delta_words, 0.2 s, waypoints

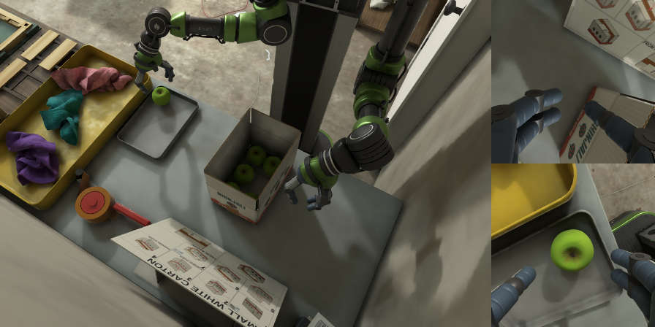R -318 953 774, 0 100 0, 77 0 64, 79, tips 0 -49 145, 12 48 147, -12 47 147. L 137 811 287, -18 95 -24, -98 -14 15, 23, tips 0 21 145, 12 -20 147, -12 -20 147. Base. Camera 1062, -1 90 44, 100 1 0

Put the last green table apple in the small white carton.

R down 15 near 1 tipaway 0 open 1t500500500i500500500m500500500 L right 0 open 1t500500500i500500499m500500500 B500500500
